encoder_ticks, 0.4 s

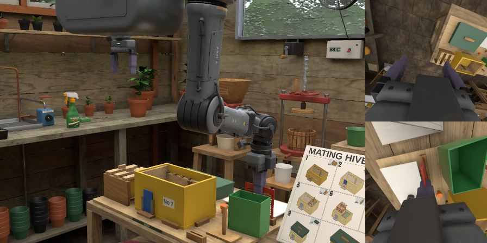R joints -3 -4 -8 85 34 -81 71, 395 -203 913, 0 0 -100, -100 10 0, 3. L joints -38 122 19 107 -61 17 127, 432 456 1264, 0 0 -100, 0 -100 0, 94. Torso joints 777. Base. Camera -721 -776 1338, 77 61 -17, 62 -78 1
2012,1997,1953,3016,2430,1123,2851,3,1621,3436,2260,3261,1358,2246,3491,94,777,0,0,2048

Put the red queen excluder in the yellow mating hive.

2003,2042,1901,3097,2455,1048,2848,0,1621,3436,2260,3261,1358,2246,3491,94,777,0,0,2048
